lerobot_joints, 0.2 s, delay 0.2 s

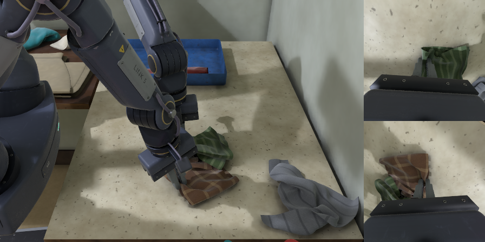R joints -9 43 -3 115 -53 15 -62, 459 -124 16, 24 12 -96, -86 -44 -26, 6. L joints -3 58 26 98 -61 44 -26, 473 11 16, 10 -9 -99, 99 -6 10, 11. Torso joints 489. Base. Camera 398 -712 611, 9 80 -59, 99 -11 0
{"right_j1.pos": -8.7, "right_j2.pos": 43.3, "right_j3.pos": -3.0, "right_j4.pos": 115.1, "right_j5.pos": -53.1, "right_j6.pos": 15.1, "right_j7.pos": -61.8, "right_grip.pos": 6, "left_j1.pos": -2.9, "left_j2.pos": 57.8, "left_j3.pos": 25.5, "left_j4.pos": 98.2, "left_j5.pos": -60.6, "left_j6.pos": 44.1, "left_j7.pos": -26.3, "left_grip.pos": 10, "t1.pos": 488.9, "forward.pos": 0.0, "left.pos": 0.0, "turn_left.pos": 0.0}

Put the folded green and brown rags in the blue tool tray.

{"right_j1.pos": -9.6, "right_j2.pos": 43.5, "right_j3.pos": -4.2, "right_j4.pos": 115.4, "right_j5.pos": -53.8, "right_j6.pos": 13.9, "right_j7.pos": -60.8, "right_grip.pos": 3, "left_j1.pos": -2.8, "left_j2.pos": 58.1, "left_j3.pos": 25.4, "left_j4.pos": 98.2, "left_j5.pos": -60.6, "left_j6.pos": 44.0, "left_j7.pos": -26.4, "left_grip.pos": 7, "t1.pos": 488.7, "forward.pos": 0.0, "left.pos": 0.0, "turn_left.pos": 0.0}
